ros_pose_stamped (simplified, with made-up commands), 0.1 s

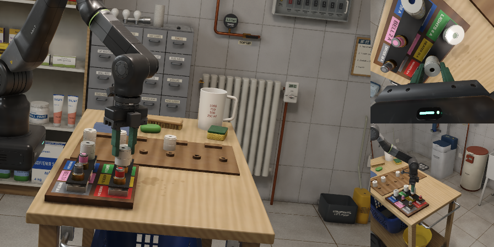R 455 -362 956, 0 0 -100, 79 62 0, 40. Base. Camera 502 -1957 1447, 7 97 -24, 99 -4 10
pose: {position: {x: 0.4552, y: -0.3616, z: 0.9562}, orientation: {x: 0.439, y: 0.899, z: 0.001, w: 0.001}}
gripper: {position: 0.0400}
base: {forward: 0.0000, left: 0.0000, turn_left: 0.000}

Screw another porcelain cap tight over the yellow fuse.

pose: {position: {x: 0.4552, y: -0.3617, z: 0.9526}, orientation: {x: 0.439, y: 0.898, z: 0.001, w: 0.002}}
gripper: {position: 0.0301}
